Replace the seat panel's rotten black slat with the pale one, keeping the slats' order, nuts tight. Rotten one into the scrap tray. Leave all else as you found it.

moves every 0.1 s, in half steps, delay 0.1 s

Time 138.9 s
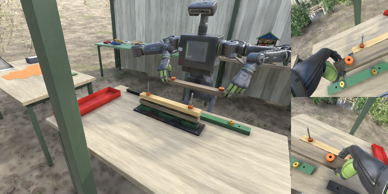C527 R536595513526595481441500419038t514520624i522572625m505573625r490543556l478542551e482565590 L612595458475595518558500581038t515481624i524428625m506428625r490458556l478458551e711551498

R416460542e486466600 L418458541
R412472541e495478600 L414470542e430506431
R419484537e502490588 L421482538e432500438
R432490530e506492568 L434488532
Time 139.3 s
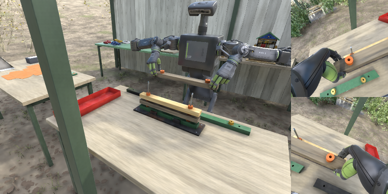C527 R518587522525595481441500419038t514520624i522572625m505573625r490543556l478542551e479558612 L593587467475595518558500581038t515481624i524428625m506428625r490458556l478458551e699553484

R454494521e505492547 L454494521
R473494512 L474496513
R491496505 L490496507
R500498503
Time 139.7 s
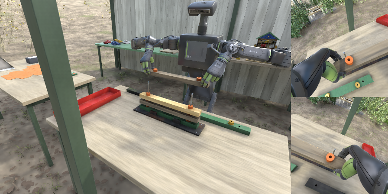C527 R508586525526595481441500419038t514520624i522572625m505573625r490543556l478542551e480557623 L584586471475595518558500581038t515481624i524428625m506428625r490458556l478458551e688553476

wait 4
R501498501
hold
hold
hold
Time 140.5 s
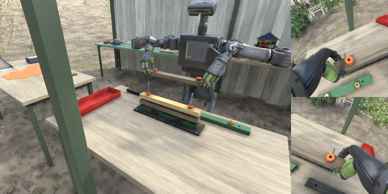C527 R508587525525595481441500419038t514520624i522572625m505573625r490543556l478542551e480557624 L584586471475595519558500581038t515481624i524428625m506428625r490458556l478458551e687553475

hold
L504500502
hold
Lt508445471i496531488r500499500
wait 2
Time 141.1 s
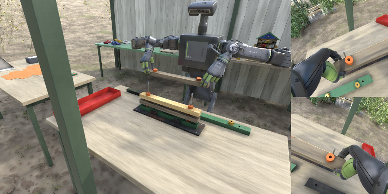C527 R508587525526595481441500419038t514520624i522572625m505573625r490543556l478542551e480557623 L584587471475595519558500581038t515481624i523428625m505428625r490457556l478458551e688553476

R495498494 L496496493
R488498484 L491498481
R476500468 L479500465
R468500454 L468500451
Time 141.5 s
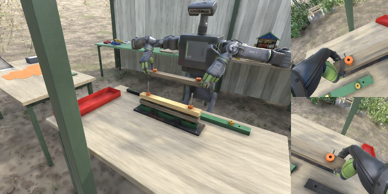C527 R507587524526595481441500419038t514520624i522572625m505573625r490543556l478542551e480557622 L583587469475595519559500581038t514481624i521428625m505428625r490457556l478458551e686553475

R462502445 L463500442
R462502448 L464502443
R472504461500500500500 L475504458
R483508475 L485506475
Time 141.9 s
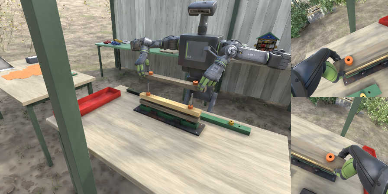C527 R499588512526595482441500419038t514520624i522572625m505573625r490543556l478542551e479559613 L575588457475595519559499581038t514481624i520428625m505428625r490457556l478458551e678555471

R492512491 L495510488
R496514498 L499514496
R499516501 L500518500
R500516503 L500518500
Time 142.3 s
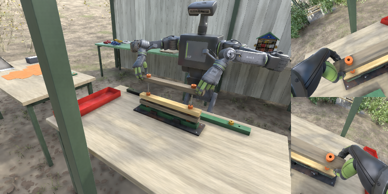C527 R497591508526595482442500419038t514520624i522572625m505573625r490543556l478542551e479560610 L572591453475595519559500581038t514481624i520428625m505428625r490457556l478458551e676556470

R500514503 L503516500
R500512503 L503512500
hold
hold
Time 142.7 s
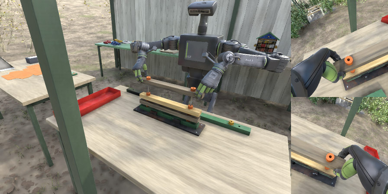C527 R497595508526595482442500419038t514520624i522572625m505573625r490543556l478542551e479562610 L572595453475595519559500581038t514481624i520428625m505428625r490457556l478458551e676558470

hold
R500504503 L501502501t507445471
R500510503 L501508501
R500512503 L503512500
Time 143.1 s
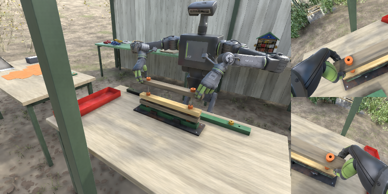C527 R497596508526595482441500419038t514520624i522572625m505573625r490543556l478542551e480562611 L572596453475595519559500581038t514481624i520428625m505428625r490457556l478458551e676558470

R500512503 L504512502
R500512503 L504512502
R500510503501502501500 L504510502
L503504500
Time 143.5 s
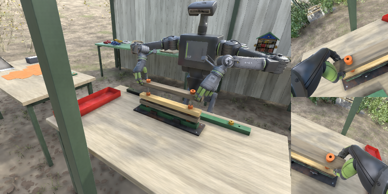C527 R497599508526595482441500419038t514520624i522572625m505573625r490543556l478542551e480564611 L572599453475595519559500581038t514481624i520428625m505428625r490457556l478458551e676559470

hold
hold
hold
R500490503 L503490500
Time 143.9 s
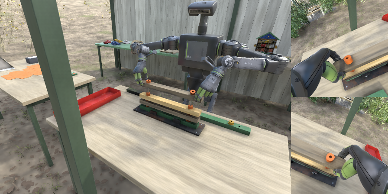C527 R497600508525595482441500419038t514520624i522572625m505573625r490543556l478542551e480564611 L572600453475595519559500581038t514481624i520428625m505428625r490457556l478458551e676560470

R500484503 L503484500
R500482503 L503482500
R500484503e499488496 L503484503
hold
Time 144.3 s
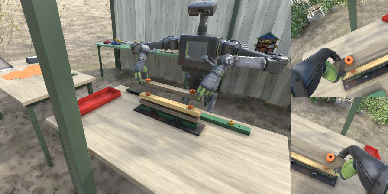C527 R497598508525595482441500419038t514520624i522572625m505573625r490543556l478542551e480563610 L572598453475595519559500581038t514481624i520428625m505428625r490457556l478458551e676559470

hold
L503496500
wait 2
R500502503 L503500500
R500506503 L501506501
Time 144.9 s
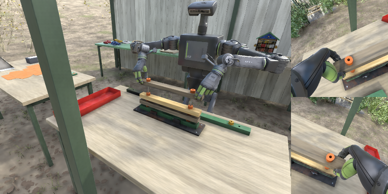C527 R496597508525595482441500419038t514520624i522572625m505573625r490543556l478542551e480562610 L572597453475595519559500581038t514481624i520428625m505428625r490457556l478458551e676559470

R500510503 L501510501
R500508503 L503510500
R500504503
hold
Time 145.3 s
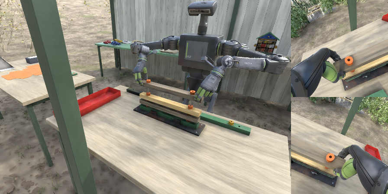C527 R496599508525595482441500419038t514520624i522572625m505573625r490543556l478542551e480563611 L572600453475595519559499581038t514481624i520428625m505428625r490457556l478458551e676560470

hold
hold
R500506503 L504508502
R500520503 L504520502t506445472
R500534503 L501534501
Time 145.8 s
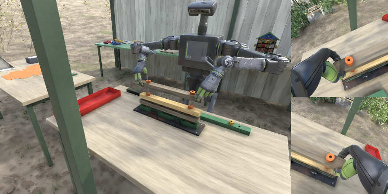C527 R497600508525595482441500419038t514520624i522572625m505573625r490543556l478542551e480563611 L572601453475595519559500581038t514481624i520428625m505428625r490457556l478458551e676560470

R500542503 L503542500e501510501
R500536503 L503536500e497506500
R500524503 L503524500
R500516503 L504516502
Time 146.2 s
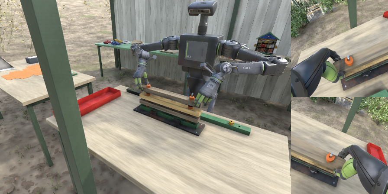C527 R497609508525595482441500419038t514520624i522572625m505573625r490543556l478542551e480567611 L572609453475595519559499581038t513481624i520428625m505428625r490457556l478458551e676562471

R499510501500500500500t505545483i499477493m501478492 L504512502t504455482i500525492m500522491
R499506501t501516497i500492499m501492498 Lt501484497i501508499m500508498
R500502503t500499500i500501500m500501500 Lt500501500i500499500m500499500
Rt500497500i499503500m499503500 Lt500503500i499497500m500497500
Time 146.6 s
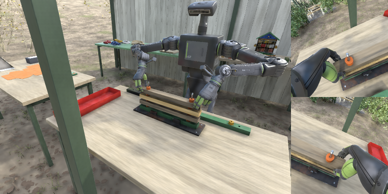C527 R496611508526595482442500419039t515519624i523572625m506573625r490543556l478542551e480568612 L572612453474595519558500581039t513481624i521428625m504428625r490457556l478458551e676563471

Rt499496499i499505500m499505500 Lt500504499i499495500m500495500
Rt500485499i500517500m499516500r500498504l500499502 Lt500515499i500482500m501483500r500502503l500502504
Rt500488500i501514500m501513500r500499503l501498506 L500498503t501513499i502486500m501487500r500501503l500501503
Rt500494500i501506500m501506500r500498507 Lt501507500i503494500m501494500r500502507l501502506
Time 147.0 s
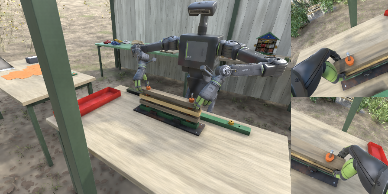C527 R496612508526595482441501419053t514512624i522580626m505580626r490543557l478541552e480568612 L572612453475595519558500581053t514488624i520420626m505420625r490457557l478459551e677563471

Rr500500504l500499502 Lt501499501r500500504l500500503
Rt500503500r500500504l500500502 Lt501496501r500500504l500500503
Rr500500502l500500502 Lr500500502l500500502
Rr500500502 Lr500500502
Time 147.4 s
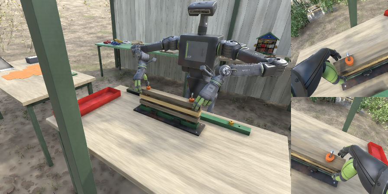C527 R496612508526595482441500419065t514506624i523586626m506586626r490541563l478539557e480568612 L572612453475595519558500581065t515494624i523414626m506414625r490459563l478460557e676563471

hold
R501496501r500499501l501500501 L501496501r500501501l501500501
R501484501r500499501 L501484501r500501501
R503470503i501500500 L501470501
R504458507r500500501 L504458507r500500501l500501501
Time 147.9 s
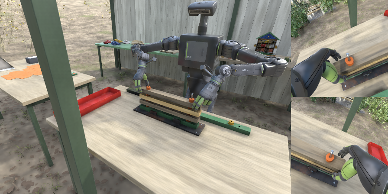C527 R496611508526595482441500419064t515507624i523586626m506586626r490541565l479539559e480568611 L572611453475595519558500581064t515492624i523414626m506414625r490459565l479460559e677563471

R509452516 L512452516
R523464533 L523464533
R536482551e500482538 L536482551
R550494566 L550494566
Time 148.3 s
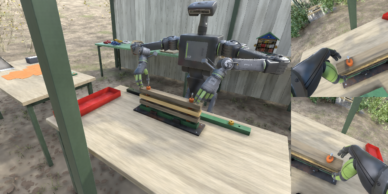C527 R499602512525595482441500419064t515507624i524586626m506586626r490541566l479539559e480565614 L575603457474595518558500581064t515492624i523414626m506414625r490459566l479461560e679560472

R558500571 L560500573
R564510555500500500500 L564510558
R568518532 L568520532
R574532500 L574532500
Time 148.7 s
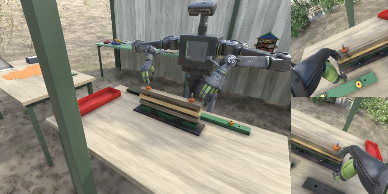C527 R511603525525595481441500419064t515507624i524586626m506586626r490541566l479539559e481563623 L587603470474595518558500581064t515492624i523414626m506414625r490459566l479461560e692558479

R577542475 L579542476
R579546462 L579546462
R579546459e514550403 L578546458
R578548458e522552403 L578546458
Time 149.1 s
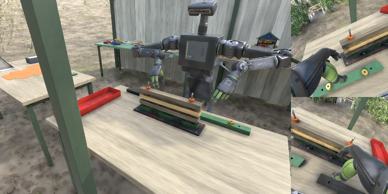C527 R528611521526595482441500419064t515507624i524586626m506586626r490541566l479539559e481572610 L604612467474595519558500581064t515492624i523414626m506414625r490459566l479461560e706555491

R578546458e532554405 L578546458
R577546459e540554411 L577546459
R577546459e548552417 L577546459
R577546459e554548423 L577546459
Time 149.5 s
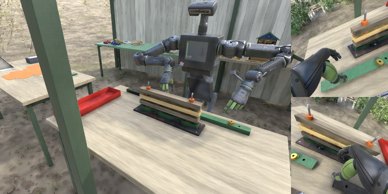C527 R545622512526595482441501419064t515507624i524586626m506586626r490541566l479539559e488583589 L621623457474595519558500581064t515492624i523414626m506414625r490459566l479461560e712551499

R575546460e558544430 L577544459
R574544462e559540437 L574542462
R566538466e557534447 L566538466
R548528475e542524463 L548528475
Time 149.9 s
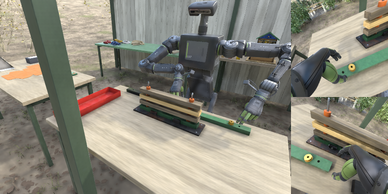C527 R561633502526595482442501419064t515507624i524586626m506586626r490541566l479539559e500593573 L638633447474595519558499581064t515492624i523414626m506414625r490459566l479461560e713549501

R529518487e528514477 L527516485
R511506498 L510504496
R501500501
hold
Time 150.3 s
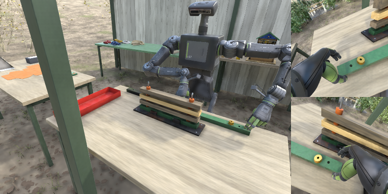C527 R569638498526595482442501419064t515507624i524586626m506586626r490541566l479539559e506597568 L645638443474595519558500581064t515492624i523414626m506414625r490459566l479461560e713550500

hold
hold
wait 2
R499496501 L497496503
hold
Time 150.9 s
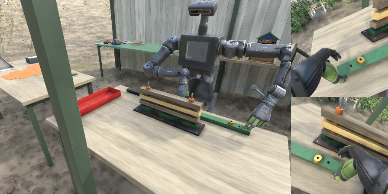C527 R569638498526595482442501419064t515507624i524586626m506586626r490541566l479539559e506597568 L645638443475595519558500581064t515492624i523414626m506414625r490459566l479461560e713550500

hold
hold
R499508501 L498506504
R497520500 L498518504
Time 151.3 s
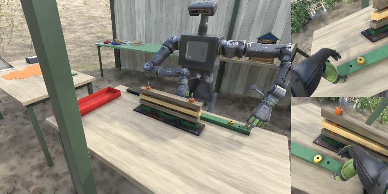C527 R569638497526595482442500419064t515507624i524586626m506586626r490541566l479539559e506597568 L645638443474595519558500581064t515492624i523414626m506414625r490459566l479461560e713550500

R499532501 L500530503500498500500
R500540503t500506501i500496500m501495500 L501536501t500496500i500504500m501505500
R499536501 L500532503
R499522501t500505500i500496500m500495500 L500522503t500496500i500504500m500505500
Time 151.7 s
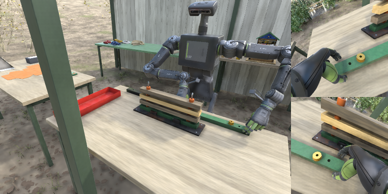C527 R568645497526595482442501419059t515510625i524584626m506584626r490541566l479539559e508600570 L645645443474595519558499582060t515491625i523416626m506416625r490459566l479461560e711553498

R498510504t500503500i500495500m500494500 L498510504t500496500i500504500m500505500
Rt500503500i500495500 Lt500496500i500504500m500505500
Rt500504500i500495500m500494500 Lt500496500i500505500m500505500
Ri500495500m500494500 Lt500496500i500505500m500505500
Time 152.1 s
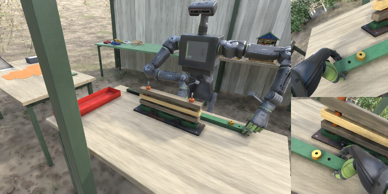C527 R568648497526595482442501419048t515514625i524578626m506577626r490541566l479539559e508601571 L645648443474595519558500582049t515486625i523421626m506423625r490459566l479461560e710554496

Rt500499500i500494500m500494500 L499498501t500496500i500506500m500505500
Ri500494500m500494500 Lt499496500i500506500m500505500
Ri500494500m500499500 Lt499501500i500506500m500500499
Ri500494499 Lt500490499i500505499m500505499
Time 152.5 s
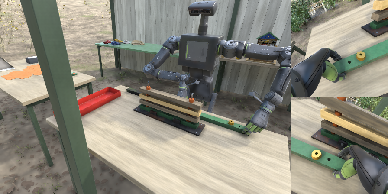C527 R568648497526595482442501419043t515514625i524572626m506572626r490541566l479539559e508601571 L645648443474595519558500582042t515484625i523427626m506427626r490459566l479461560e710554496

Rt501511499i499494499m500494498 Lt503467491i499515496m499516495r500500498l500499498
Rt503535491i498484495m499482493r500500498l500500498 Lt506448478i497525492m499525490r500500497l501500497
Rt506553478i497475491m499474488r500500497 Lt507444472i497529489m499528487l501499497
Rt507557472i496471488m499472486l500500497 Lt507444470i497531488m499530486r500500497l501499497
Rt507557472i496469488m498470486r500500497 Lt507444471r500500497
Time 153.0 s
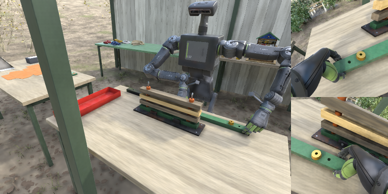C527 R568648497526595482442501419039t515516624i524570625m507570625r490541564l479539558e508601571 L645648443474595519558500582038t515481624i524428625m508428625r490460563l479461557e710554496

R499498501r500500497l501501498 Ll500500498
R497498503l501501498 L500494503t507443470r500500497l500500498
R499488501500500500500i500468487r500500497l501501498 L500484503
R500474503e496486490 L499472501r500499497l500499498
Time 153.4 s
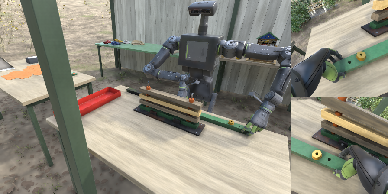C527 R568648497526595482442500419038t514517624i520570625m507570625r490540561l479540555e508601571 L645648443475595519558499581038t516482625i529430625m497429625r490460560l479460554e710554496

R500454503m497470485r500501497l500500498e492478486 L497454503
R496440504t506557471i494470488l500500498e489474485 L488440505
R480442505 L474440508t506442470i491530488m507530486r499499498l500499498
R463448510500500500500r499501498l500501498 L459448511
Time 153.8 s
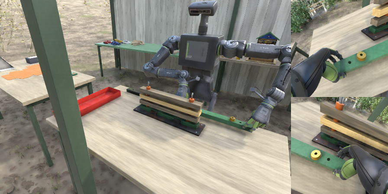C527 R568640497525595482441500419038t515516625i528569625m507569625r491541558l479541553e506597569 L644640443475595519558499582038t516483625i529430625m498430625r490459558l479459552e713551500

R450444517 L446444518500502500500
R441432525 L441430525m500529487r500499499
R439422532e448448535 L439420532i500530489m499528487e505500509
R441416536e449442536 L441416536
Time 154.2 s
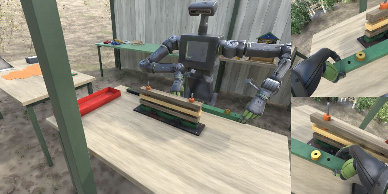C527 R557627500525595482441501419038t515516625i531568625m507569625r490542556l478541551e498590574 L634627446475595519559500581038t514482625i520429625m508429625r490458556l478458551e713549501

R442414535e453442541 L442414535m496527489r500499500
R442414535t508558471i489470488m498472486r500501499e457446548 L441414536
R439414535e461444552 L439414535
R438416536e464442558 L438416536
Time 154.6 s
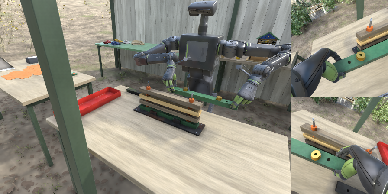C527 R545609508525595482441500419038t515516625i529568625m507569625r490542556l478542551e488578583 L621609453475595518558500581038t515482625i521429625m510429625r490457556l478458551e714549501

R432420539500500500500e468444568 L436420537m495528487
R426428538e475450575 L431426537
R415444541e480460593 L419442539
R408460542e488468601 L412460541
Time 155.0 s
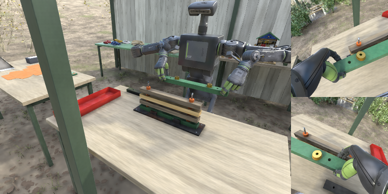C527 R531592516526595482442500419038t513516624i524569626m504569626r490543556l478542551e481566598 L607592461475595518558500581038t515482625i521429625m510429625r490457556l478458551e708552493

R409476541 L414476536
R422486534 L425486531
R444494525 L448492521
R465496516 L471494513
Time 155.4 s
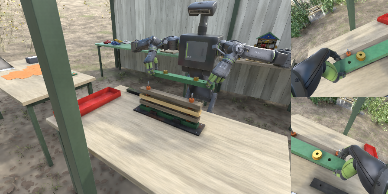C527 R513587524526595482442500419038t513516624i524569626m504569626r490543556l478542551e480561618 L589587469475595518558500581038t515482625i521429625m510429625r490457556l478458551e692555478

R484496506 L488498505
hold
hold
Lt508443470m495529487
